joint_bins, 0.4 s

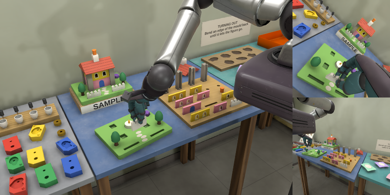R joints 5 87 60 112 48 -81 -53, 429 261 104, 0 -1 -100, 99 -13 0, 3, tips 15 38 124, 24 55 125, 6 57 125, -10 41 59, -22 40 53. Torso joints 861. Base. Camera -181 748 671, 64 -56 -52, -67 -74 -4

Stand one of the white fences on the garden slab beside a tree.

111 144 118 103 118 136 132 0 128 128 128 128 128 128 128 128 128 128 128 128 128 128 128 128 128 128 128
